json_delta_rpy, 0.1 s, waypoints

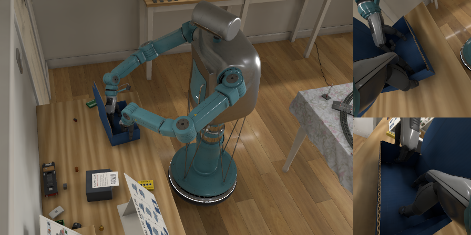R 566 -31 16, -18 12 -98, 54 84 0, 46, tips 18 5 124, 16 89 125, 6 43 73. L 522 113 35, -10 27 -96, -36 89 29, 4, tips 12 -34 124, 17 -61 123, 6 -45 70. Base. Camera 744 1348 1453, -25 -66 -71, -96 29 7

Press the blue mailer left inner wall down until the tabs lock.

{"right": {"position": {"x": -4.2, "y": -3.3, "z": -19.8}, "rotation": {"roll": 0.3, "pitch": 0.2, "yaw": -0.1}, "grip": 0.46, "thumb": {"thumb_x": -2.7, "thumb_y": 2.2, "thumb_z": 0.2}, "index": {"index_x": -1.0, "index_y": -1.0, "index_z": 0.2}, "middle": {"middle_x": 0.0, "middle_y": 0.0, "middle_z": 0.1}}, "left": {"position": {"x": 2.4, "y": 2.5, "z": -5.0}, "rotation": {"roll": -0.2, "pitch": 0.2, "yaw": 0.3}, "grip": 0.00, "thumb": {"thumb_x": 1.0, "thumb_y": -3.7, "thumb_z": -0.6}, "index": {"index_x": -1.6, "index_y": -5.1, "index_z": 1.5}, "middle": {"middle_x": 0.0, "middle_y": 0.4, "middle_z": -2.3}}, "base": {"forward": -0.2, "left": -0.1, "turn_left": 0.0}}
